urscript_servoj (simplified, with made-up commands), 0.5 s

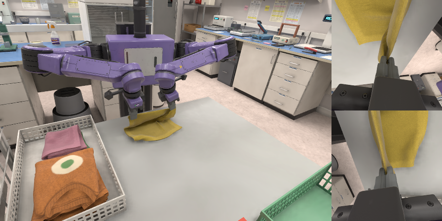R joints 104 44 78 114 -33 -106 2, 389 -118 881, -26 4 -96, 95 16 -25, 4. L joints 108 22 74 107 -21 -121 39, 356 75 880, -29 32 -90, -95 -16 25, 4. Torso joints 646. Base. Camera 1072 -246 1319, -80 32 -51, 35 94 5
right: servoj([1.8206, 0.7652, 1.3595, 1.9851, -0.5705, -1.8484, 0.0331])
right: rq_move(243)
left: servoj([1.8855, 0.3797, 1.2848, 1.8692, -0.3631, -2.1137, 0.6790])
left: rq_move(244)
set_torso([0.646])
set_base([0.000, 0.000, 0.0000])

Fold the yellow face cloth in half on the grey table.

right: servoj([1.7622, 0.6717, 1.3147, 1.8202, -0.4767, -1.9048, -0.0235])
right: rq_move(255)
left: servoj([1.7624, 0.3924, 1.3069, 1.7857, -0.3608, -2.1524, 0.5435])
left: rq_move(255)
set_base([0.000, 0.000, 0.0005])
